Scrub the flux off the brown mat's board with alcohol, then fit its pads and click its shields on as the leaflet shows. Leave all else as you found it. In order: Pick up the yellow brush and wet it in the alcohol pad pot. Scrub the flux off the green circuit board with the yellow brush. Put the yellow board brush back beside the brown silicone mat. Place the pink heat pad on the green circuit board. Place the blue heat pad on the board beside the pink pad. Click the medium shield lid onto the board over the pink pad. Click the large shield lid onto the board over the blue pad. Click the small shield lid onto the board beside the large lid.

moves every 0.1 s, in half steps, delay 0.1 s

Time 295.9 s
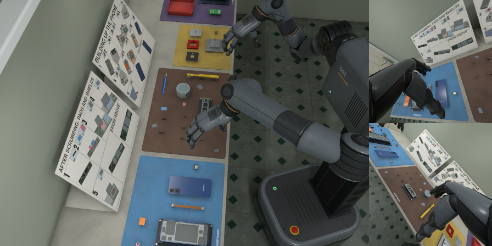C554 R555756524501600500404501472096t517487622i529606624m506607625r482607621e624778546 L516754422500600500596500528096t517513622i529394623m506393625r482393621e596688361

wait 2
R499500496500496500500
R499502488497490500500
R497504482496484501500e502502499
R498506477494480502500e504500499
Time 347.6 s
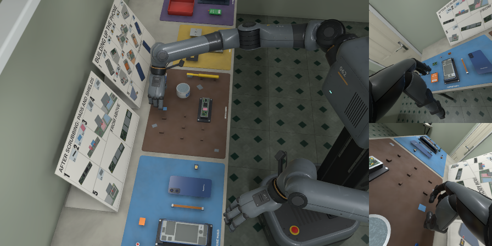C554 R474809495500600499481499402011t517527608i526565608m506544575r487540566e560742524 L543754354499600500596501528096t517513622i529394623m506393625r482393621e648692325

R500504500
hold
hold
R502500499
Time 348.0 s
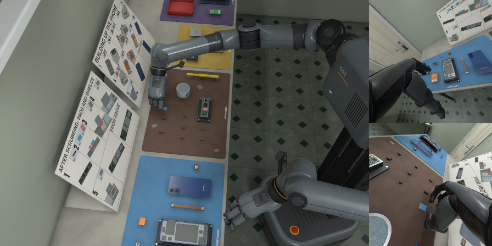C554 R474810495500600499481499402011t517527608i526565608m506544575r487540566e561742524 L543754354499600500596501528096t517513622i529394623m506393625r482393621e648692325

R508512494
R513526491500498500500
R511530492
R506524495
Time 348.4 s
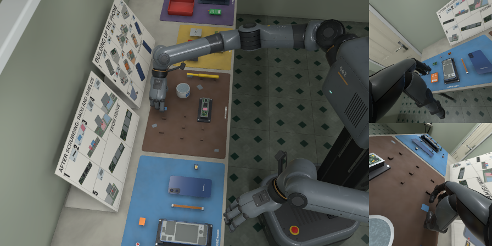C554 R476813494500600499482499402011t517527608i526565608m506544575r487540566e562744525 L543754354499600500596501528096t517513622i529394623m506393625r482393621e648692325

hold
R500504500
hold
hold
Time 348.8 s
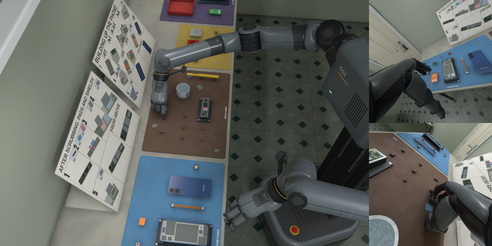C554 R476816494500600499482499402011t517527608i526565608m506544575r487540566e562745524 L543754354499600500596501528096t517513622i529394623m506393625r482393621e648692325

Rt500503500i500498500
Rt500505500i500496500
Ri500496500
Ri500496500
Ri500496500
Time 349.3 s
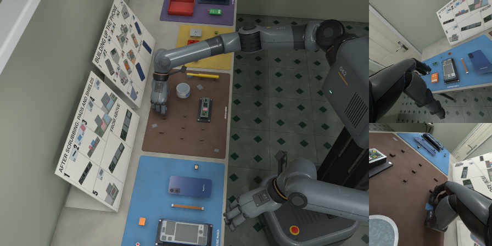C554 R476816494500600499482499402006t517531608i525562608m506544575r487540566e562745524 L543754354499600500596501528096t517513622i529394623m506393625r482393621e648692325

Rt500501500i500496500
Rt500499500i500498500
Rt500500499i500499499m500500499
Rt501502498i500498498m500500497r500500497
hold
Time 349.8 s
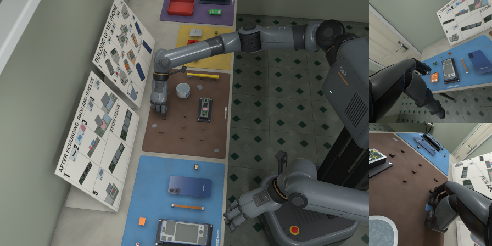C554 R476816494500600499482499402004t517531607i525559609m506544575r487540566e562745524 L543754354499600500596501528096t517513622i529394623m506393625r482393621e648692325

R500498500t501504499i500496499m500500497r500500497
R502492499t500504499m500500497r500500497e500490510
R500484500m500500497r500500497
R500478500m500500497r500500497
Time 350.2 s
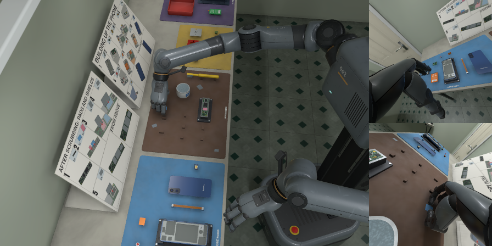C554 R476816493500600499482499402004t518531607i525559609m506544571r487540562e562744525 L543754354499600500596501528096t517513622i529394623m506393625r482393621e648692325

R500480500m500500497r500501498
R501488502
Rm500500498r500501499
hold
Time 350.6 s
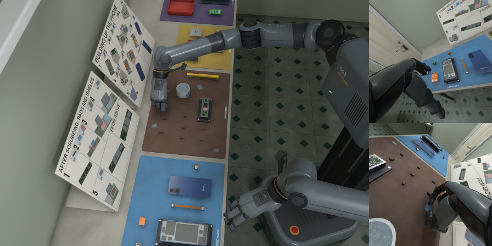C554 R476812494500600499482499402004t517531607i525558609m506544567r487541559e562743527 L543754354499600500596501528096t517513622i529394623m506393625r482393621e648692325

hold
R500480500
R503460500500504500500
R518456502500520500500
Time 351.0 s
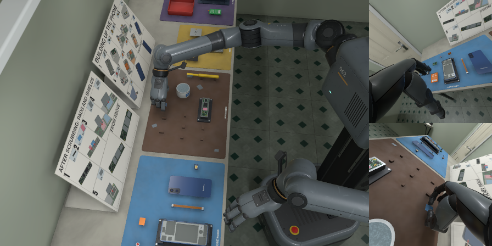C554 R476809494500600499482499402004t517531607i525558609m506544566r487541559e562742528 L543754354500600500596501528096t517513622i529394623m506393625r482393621e648692325

R536466502500538500500
R548480502500552500500
R556494502498558501500
R559500500497560500500
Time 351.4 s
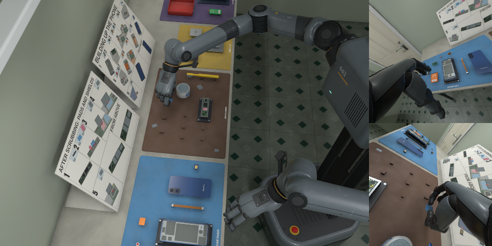C554 R484803494500600501452501412004t517531607i525558609m506544566r487541559e572739545 L543754354499600500596501528096t517513622i529394623m506393625r482393621e648692325

R558502498497560500500
R556502496497560500500
R556502496497560500500
R556500499497560500500
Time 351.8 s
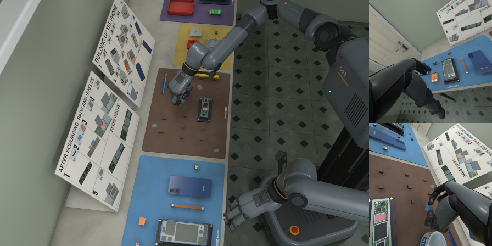C554 R496803494501600500419501441004t517531607i525558609m506544566r487541559e585732558 L543754354500600500596501528096t517513622i529394623m506393625r482393621e648692325

R554500500498560501500
R554500500498562501500
R553498501498562501500e517512507
R553500501500562500500
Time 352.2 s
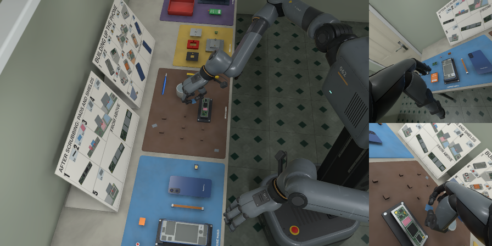C554 R509803494500600499401500483004t517531607i525558609m506544566r487541559e593732563 L543754354500600500596501528096t517513622i529394623m506393625r482393621e648692325

R551502503500560500500
R541512502499550498500
R528522502499536498500
R516522501502520499500
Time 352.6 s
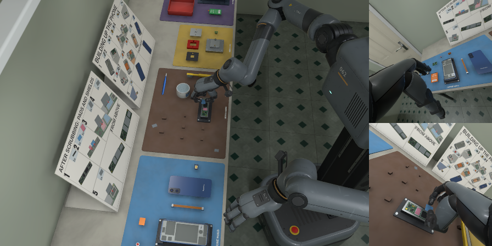C554 R519804495500600498403500523004t517531607i525558609m506544566r487541559e595737563 L544754354499600500596501528096t517513622i529394623m506393625r482393621e648692325

R506514501
R500508500
R500506500
R500504500
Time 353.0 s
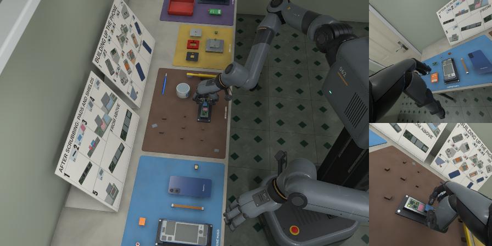C554 R520807495500600499404500528004t517531607i525558609m506544566r487541559e595741562 L543754354499600500596501528096t517513622i529394623m506393625r482393621e648692325

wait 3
R500500500
hold
hold
R501506504
R500510507500498500500
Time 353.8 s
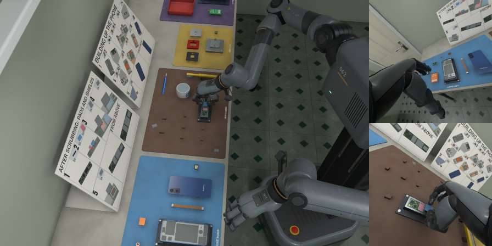C554 R520807495500600499404501528004t517531607i525558609m506544566r487541559e595742562 L543754354499600500596501528096t517513622i529394623m506393625r482393621e648692325

R502512506
R501510502
hold
R500506500
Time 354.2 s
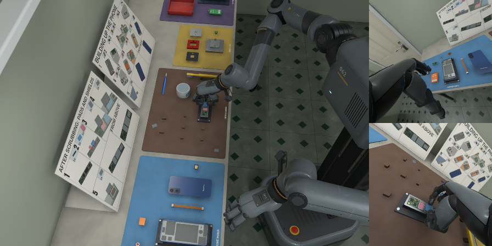C554 R520809496500600499404500527004t517531607i525558609m506544566r487541559e596742562 L544754354499600500596501528096t517513622i529394623m506393625r482393621e648692325

hold
hold
hold
R503502500
R504498499499502498500t501503500i500496498m500501499r500501499
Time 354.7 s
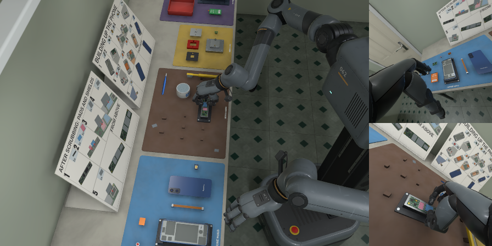C554 R520809496500600499404500527004t517531607i525558609m506544566r487541559e596742562 L544754354499600500596501528096t517513622i529394623m506393625r482393621e648692325

hold
R502502499
Rt501505499i500495498
R500504500
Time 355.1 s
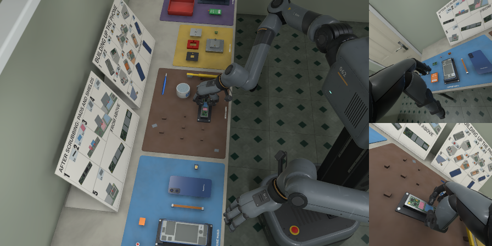C554 R521809496501600498404501528004t517531608i525558609m506545565r487542558e596742562 L544754354499600500596501528096t517513622i529394623m506393625r482393621e648692325

hold
hold
hold
R500500500500498500500
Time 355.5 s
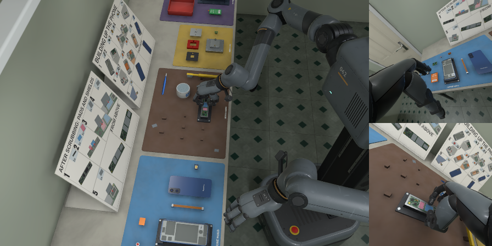C554 R521809495501600498404501528004t517531608i525558609m506545565r487542558e596742562 L544754354499600500596501528096t517513622i529394623m506393625r482393621e648692325

R500498500
R500500500500498500500
R500502500
R500504500
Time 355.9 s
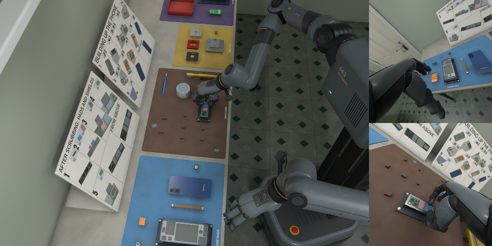C554 R520809495501600498404501527004t517531608i525558609m506545565r487542558e596741562 L543754354499600500596501528096t517513622i529394623m506393625r482393621e648692325

hold
hold
hold
hold
